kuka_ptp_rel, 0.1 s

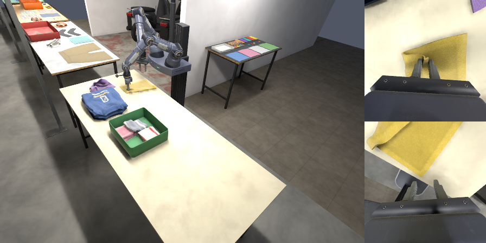R joints -36 47 2 113 -30 37 27, 341 26 120, 0 0 -100, 62 -79 0, 44. L joints -11 66 -8 77 -23 42 4, 561 119 19, 1 4 -100, -37 -93 -4, 17. Torso joints 576. Base. Camera 1264 1683 1045, -52 -56 -64, -77 63 8

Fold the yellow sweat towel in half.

L: GRIP(13.3)
